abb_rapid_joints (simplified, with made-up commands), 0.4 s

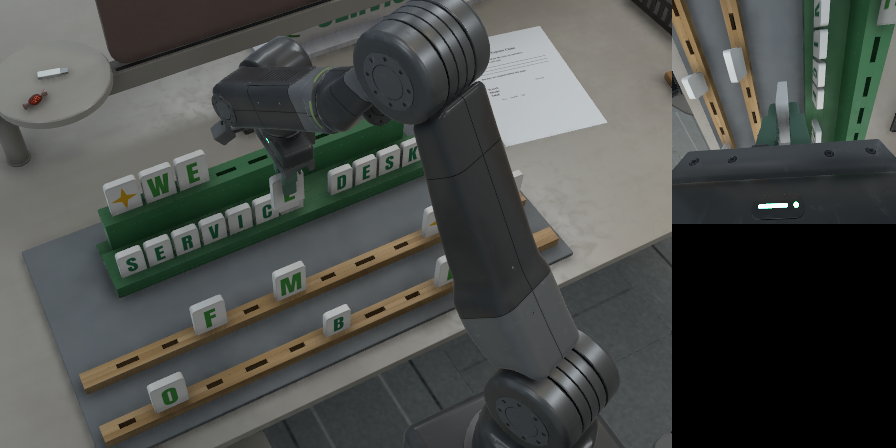R joints -20 39 83 0 58 -71, 562 115 187, 0 0 -100, 100 2 0, 11. Torso joints 438. Base. Camera -279 451 1223, 56 -28 -78, -45 -89 0
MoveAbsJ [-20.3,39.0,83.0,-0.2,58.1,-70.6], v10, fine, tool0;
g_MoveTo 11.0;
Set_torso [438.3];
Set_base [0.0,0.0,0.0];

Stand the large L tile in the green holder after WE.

MoveAbsJ [-20.3,48.7,62.0,-0.2,69.1,-70.6], v300, fine, tool0;
g_MoveTo 0.0;
Set_base [0.0,0.1,0.0];
